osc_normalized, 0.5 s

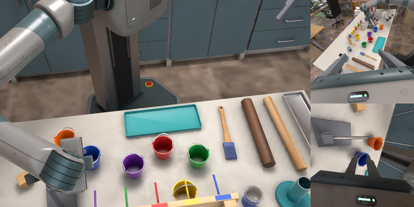R 389 -509 74, -44 32 -84, -68 49 54, 33. L 643 74 357, -6 -79 -61, -99 11 -4, 128. Camera 839 -663 881, -44 44 -79, 70 71 0

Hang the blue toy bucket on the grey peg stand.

[-0.100, 0.068, 0.102, -0.153, -0.210, 0.000, 0.49, 0.000, 0.000, 0.000, 0.000, 0.000, 0.000, -1.00]
